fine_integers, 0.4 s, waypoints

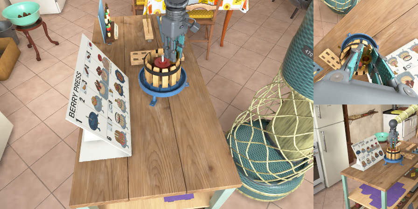R 649 -181 242, 0 1 -100, 91 42 1, 23. Base. Camera 909 414 726, -19 -61 -77, -95 32 -1
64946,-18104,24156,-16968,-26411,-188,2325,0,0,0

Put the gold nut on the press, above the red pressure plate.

66675,-24717,25347,-15106,-27550,-43,1397,4,0,6
